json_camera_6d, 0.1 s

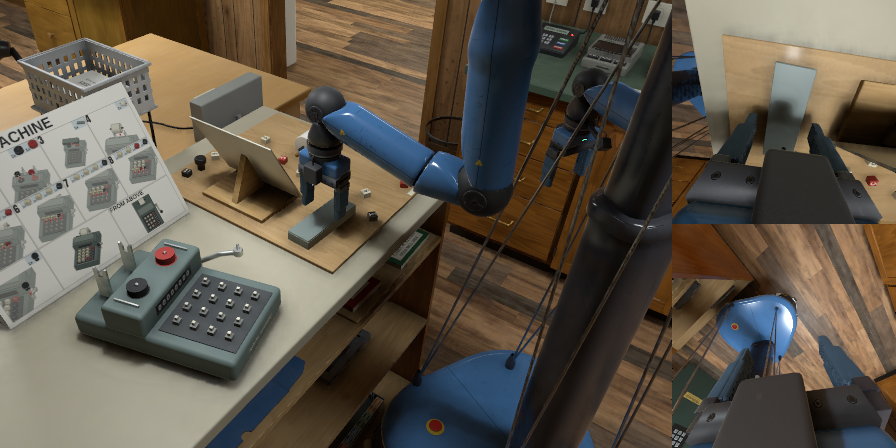R 532 -115 1398, -2 79 62, 88 -27 38, 94. L -25 -38 1231, -3 79 61, -79 -40 47, 74. Base. Camera 1636, 3 -79 -62
{"right": {"position": [0.532, -0.115, 1.398], "rotation": [-0.466, -0.556, 0.689, 0.885, -0.272, 0.379], "gripper": 0.094}, "left": {"position": [-0.025, -0.038, 1.231], "rotation": [-0.616, 0.471, -0.631, -0.787, -0.396, 0.473], "gripper": 0.074}, "base": [0.000, 0.000, 0.000]}

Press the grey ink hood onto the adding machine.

{"right": {"position": [0.532, -0.115, 1.398], "rotation": [-0.466, -0.556, 0.688, 0.885, -0.272, 0.379], "gripper": 0.094}, "left": {"position": [-0.025, -0.037, 1.233], "rotation": [-0.618, 0.477, -0.626, -0.786, -0.397, 0.474], "gripper": 0.074}, "base": [0.000, 0.000, 0.000]}
